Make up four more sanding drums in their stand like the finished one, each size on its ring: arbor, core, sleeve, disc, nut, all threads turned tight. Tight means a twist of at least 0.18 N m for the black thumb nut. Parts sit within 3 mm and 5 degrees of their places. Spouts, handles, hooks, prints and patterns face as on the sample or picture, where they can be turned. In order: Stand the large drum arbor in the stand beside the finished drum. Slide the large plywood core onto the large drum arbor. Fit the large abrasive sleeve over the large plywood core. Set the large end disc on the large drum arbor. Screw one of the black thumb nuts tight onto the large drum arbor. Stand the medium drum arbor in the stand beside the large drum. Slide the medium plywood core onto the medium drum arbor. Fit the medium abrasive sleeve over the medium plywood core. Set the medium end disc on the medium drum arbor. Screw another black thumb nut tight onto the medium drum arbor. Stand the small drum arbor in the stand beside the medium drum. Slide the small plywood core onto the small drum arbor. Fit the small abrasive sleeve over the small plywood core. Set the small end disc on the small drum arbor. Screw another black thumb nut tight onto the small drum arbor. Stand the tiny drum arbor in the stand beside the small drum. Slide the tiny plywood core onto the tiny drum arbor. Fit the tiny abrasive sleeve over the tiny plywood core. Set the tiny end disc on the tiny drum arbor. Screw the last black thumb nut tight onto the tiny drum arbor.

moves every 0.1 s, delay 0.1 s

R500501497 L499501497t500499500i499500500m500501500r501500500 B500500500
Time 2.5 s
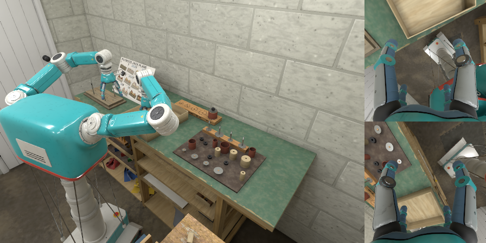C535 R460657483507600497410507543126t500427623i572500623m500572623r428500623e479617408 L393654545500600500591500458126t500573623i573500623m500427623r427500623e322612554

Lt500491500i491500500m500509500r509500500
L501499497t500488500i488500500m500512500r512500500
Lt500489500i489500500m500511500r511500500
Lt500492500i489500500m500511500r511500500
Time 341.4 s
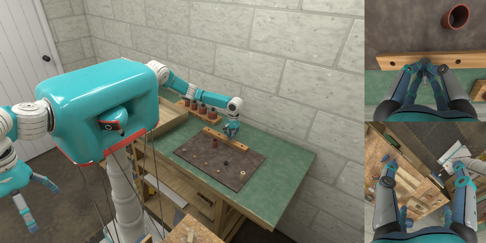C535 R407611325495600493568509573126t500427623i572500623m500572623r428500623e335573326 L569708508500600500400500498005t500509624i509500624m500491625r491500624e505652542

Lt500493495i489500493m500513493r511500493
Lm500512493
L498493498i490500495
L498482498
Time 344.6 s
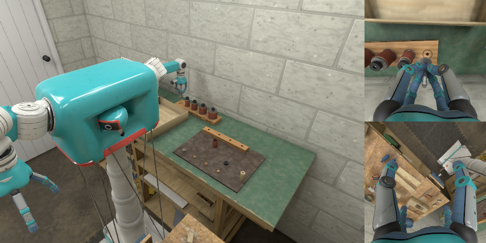C535 R407611326495600493568509573126t500427623i572500623m500572623r428500623e335573326 L495694620500600499400500498003t500508623i509500624m500492624r492500623e441634565

L499513498
L499508497
L499505497
hold
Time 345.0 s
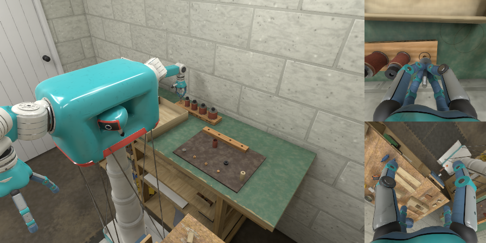C535 R407611325495600493568509573126t500427623i572500623m500572623r428500623e335573326 L494701621500600500400500498003t500508623i509500624m500492624r492500623e443636564

hold
L499500498
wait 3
Li490501494m500510495r509501495
hold
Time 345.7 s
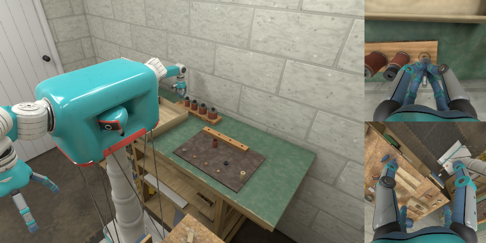C535 R407611325495600493568509573126t500427623i572500623m500572623r428500623e335573326 L494702621500600500400500498003t500508623i509500624m500492624r492500623e444637564

L499500497
hold
L500501497
L501502496
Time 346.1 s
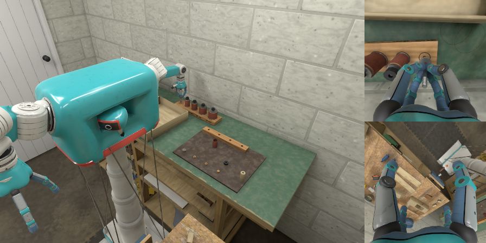C535 R407611325495600493568509573126t500427623i572500623m500572623r428500623e335573326 L494702621500600500400500498003t500508623i508500623m500492624r492500624e444637564

L501502496
L500501497
L499501498
L499501498
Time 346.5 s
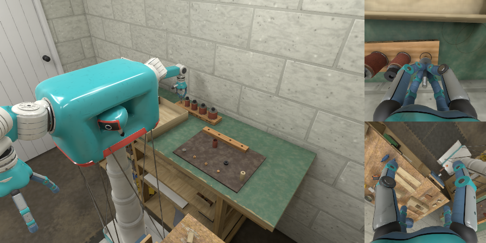C535 R407611325495600493568509573126t500427623i572500623m500572623r428500623e335573326 L495702621500600500400500498003t500508623i508500623m500492624r492500624e444637564

L499502497
L499503497
L499504497
L499504497
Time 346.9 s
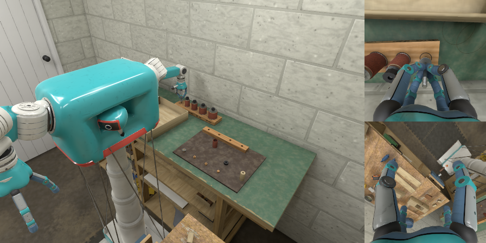C535 R407611325495600493568509573126t500427623i572500623m500572623r428500623e335573326 L495703621500600500400500498003t500508623i508500623m500492624r492500624e445637564

hold
hold
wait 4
L499501497
hold
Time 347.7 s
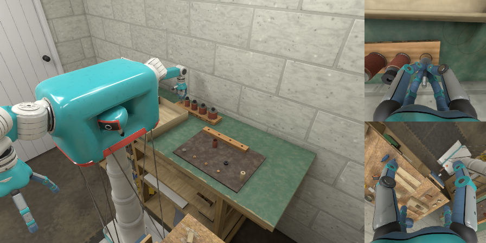C535 R407611325495600493568509573126t500427623i572500623m500572623r428500623e335573326 L495704621500600500400500498003t500508623i508500623m500492624r492500623e445638564

Li490501495m500511494r510501495
hold
L499500498
L499505498
L500509497
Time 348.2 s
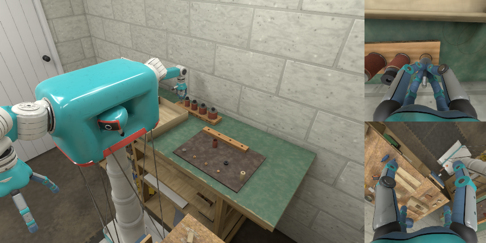C535 R407611325495600493568509573126t500427623i572500623m500572623r428500623e335573326 L495705621500600500400500498003t500508623i509500623m500492624r492500624e445638564

L499509497
L499506497
L499504497
L499503497
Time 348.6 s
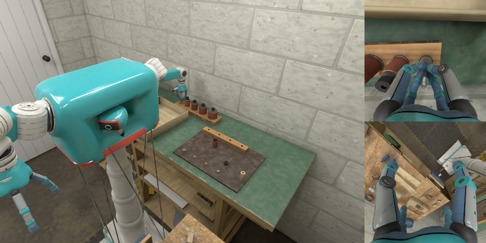C535 R407611325495600493568509573126t500427623i572500623m500572623r428500623e335573326 L495708621500600500400500498003t500508623i508500623m500492624r492500624e446639564

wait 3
Lt500497498i495500497m500506497r505500497
Lt500499500i499500500m500501500r501500500
Lt500501500i502500500m500498500r499500500
L499498497t500503500i503500500m500497500r497500500
L499488497t500504499i504500499m500496499r496500499
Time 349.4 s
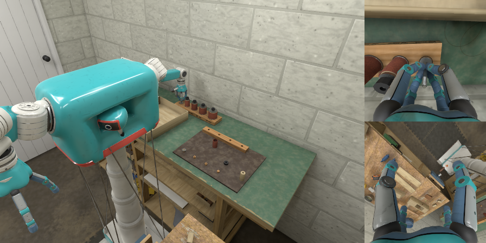C535 R407611325495600493568509573126t500427623i572500623m500572623r428500623e335573326 L495708621500600500400500498005t500509624i509500624m500491624r491500624e446639563

L500476497t500508499i508500499m500492499r492500499
L501465492t500515500i515500500m500485500r485500500
L504459485i514500500m500485500r486500500
L510465472
